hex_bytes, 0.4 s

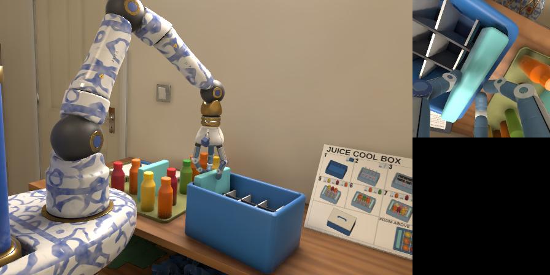R 26 310 974, 1 100 0, -77 1 63, 26, tips 0 -40 149, 10 6 142, -10 6 143. Base. Camera 493, 1 20 98, 100 -6 0

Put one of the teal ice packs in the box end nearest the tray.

808837812800800800B1F8007B47F88B386582674E865826800800800
